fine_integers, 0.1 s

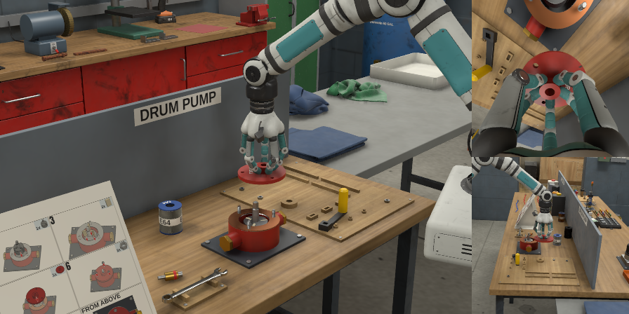R 624 -114 980, -1 -5 -100, 82 -58 2, 28, tips 0 -22 146, 20 -6 146, 13 17 146, -14 18 146, -22 -7 146. Base. Camera -1 1384 1613, 40 -85 -35, -91 -42 -1
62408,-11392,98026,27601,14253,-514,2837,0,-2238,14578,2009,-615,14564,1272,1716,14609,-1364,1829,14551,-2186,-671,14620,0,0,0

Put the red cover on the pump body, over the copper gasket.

60947,-6281,98559,29371,10525,-325,1357,0,724,12669,-1598,541,11570,-1383,-1418,11504,1051,-1270,11548,1905,372,11495,5,6,1
